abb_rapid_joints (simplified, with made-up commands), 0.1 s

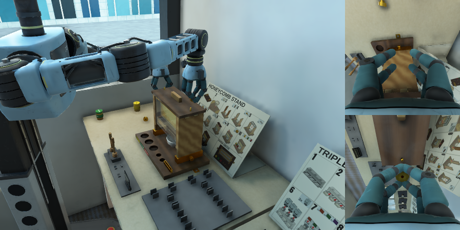R joints 97 0 -95 49 -81 91 -149, 568 4 331, 1 0 -100, 95 31 0, 0, tips 20 -2 130, 19 4 131, -19 3 130, -19 -4 130. L joints 32 56 -25 94 -109 97 31, 482 352 220, 3 -17 -98, 98 20 0, 28, tips 19 22 131, 19 -22 131, -19 -22 131, -19 22 131. Torso joints 802. Base. Camera 360 -822 717, 13 87 -48, 99 -15 0
T_ROB_R: MoveAbsJ [97.4,-0.1,-95.0,49.1,-81.5,90.8,-149.2], v10, fine, tool0;
T_ROB_R: g_MoveTo 0.0;
T_ROB_R: Set_thumb [19.8,-1.6,129.6];
T_ROB_R: Set_index [18.6,4.5,130.6];
T_ROB_R: Set_middle [-18.6,2.6,130.1];
T_ROB_R: Set_ring [-18.6,-4.2,130.2];
T_ROB_L: MoveAbsJ [32.1,56.1,-25.2,94.3,-109.1,97.3,30.8], v10, fine, tool0;
T_ROB_L: g_MoveTo 27.7;
T_ROB_L: Set_thumb [18.8,22.3,131.4];
T_ROB_L: Set_index [18.6,-21.6,130.8];
T_ROB_L: Set_middle [-18.6,-21.6,131.0];
T_ROB_L: Set_ring [-18.6,21.8,131.0];
Set_torso [802.1];
Set_base [0.0,0.0,0.0];

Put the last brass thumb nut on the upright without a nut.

T_ROB_R: MoveAbsJ [97.2,-0.3,-95.1,49.1,-81.6,90.6,-150.5], v10, fine, tool0;
T_ROB_R: g_MoveTo 0.2;
T_ROB_R: Set_thumb [18.1,4.4,126.6];
T_ROB_R: Set_index [18.6,-7.4,124.6];
T_ROB_R: Set_middle [-18.6,-7.6,124.8];
T_ROB_R: Set_ring [-18.6,7.7,124.2];
T_ROB_L: g_MoveTo 28.1;
T_ROB_L: Set_thumb [18.8,21.6,130.8];
T_ROB_L: Set_index [18.6,-21.9,130.9];
T_ROB_L: Set_middle [-18.6,-21.9,131.1];
T_ROB_L: Set_ring [-18.6,21.7,131.2];
Set_base [0.0,-0.1,0.0];
